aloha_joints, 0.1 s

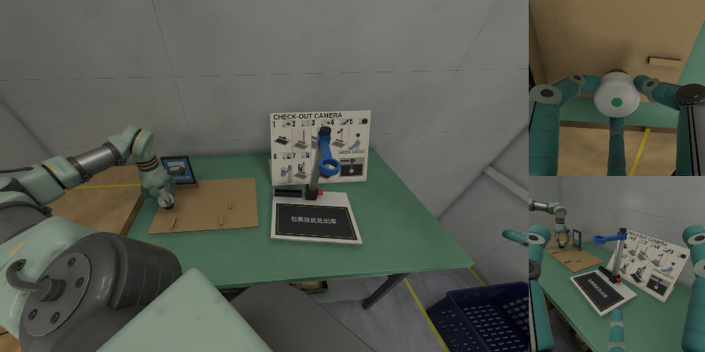R joints 45 36 -12 86 -79 91 -152, 536 -174 347, 8 99 9, 94 -4 -35, 142, tips 0 -82 147, 71 41 147, -71 41 147. L joints 113 112 -115 101 -132 106 -141, 215 636 70, 0 -1 -100, -15 -99 1, 43, tips 0 29 146, 25 -14 146, -27 -16 146. Torso joints 355. Base. Head 41 41. Camera 88 57 597, 57 49 -66, 65 -76 0
[1.967, 1.956, -2.010, 1.770, -2.306, 1.850, -2.459, 0.30, 0.000, 0.029, 0.146, 0.025, -0.014, 0.146, -0.027, -0.016, 0.146, 0.787, 0.625, -0.202, 1.501, -1.372, 1.594, -2.654, 1.00, 0.000, -0.082, 0.147, 0.071, 0.041, 0.147, -0.071, 0.041, 0.147, 0.355, 0.000, 0.000, 0.000, 0.712, 0.719]

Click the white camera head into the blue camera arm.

[1.931, 1.953, -1.941, 1.781, -2.309, 1.898, -2.479, 0.20, 0.000, 0.002, 0.133, -0.007, 0.004, 0.126, 0.006, 0.004, 0.126, 0.787, 0.625, -0.202, 1.501, -1.373, 1.594, -2.654, 1.00, 0.000, -0.082, 0.147, 0.071, 0.041, 0.147, -0.071, 0.041, 0.147, 0.355, 0.000, 0.000, 0.000, 0.710, 0.719]
